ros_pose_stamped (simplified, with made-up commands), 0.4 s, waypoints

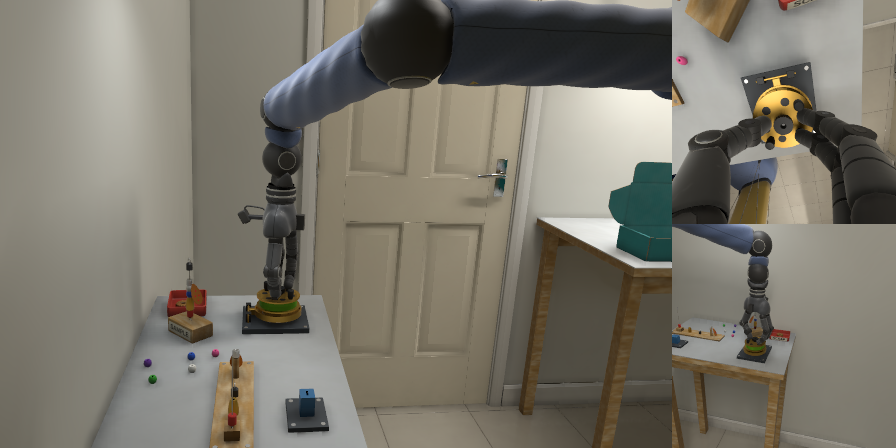R 665 -732 83, 0 0 -100, -51 -86 0, 32, tips 0 -28 177, 15 26 178, -15 26 178. Base. Camera 1007 336 505, -39 -89 -25, -92 39 5
pose: {position: {x: 0.6653, y: -0.7325, z: 0.0834}, orientation: {x: -0.965, y: 0.262, z: -0.001, w: 0.002}}
gripper: {position: 0.0316}
thumb: {thumb_x: 0.0000, thumb_y: -0.0281, thumb_z: 0.1769}
index: {index_x: 0.0152, index_y: 0.0258, index_z: 0.1777}
middle: {middle_x: -0.0152, middle_y: 0.0262, middle_z: 0.1781}
base: {forward: 0.0000, left: 0.0000, turn_left: 0.000}

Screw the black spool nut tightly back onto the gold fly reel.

pose: {position: {x: 0.6657, y: -0.7334, z: 0.0828}, orientation: {x: -0.991, y: -0.134, z: -0.004, w: 0.001}}
gripper: {position: 0.0308}
thumb: {thumb_x: 0.0000, thumb_y: -0.0279, thumb_z: 0.1769}
index: {index_x: 0.0152, index_y: 0.0260, index_z: 0.1777}
middle: {middle_x: -0.0152, middle_y: 0.0262, middle_z: 0.1783}
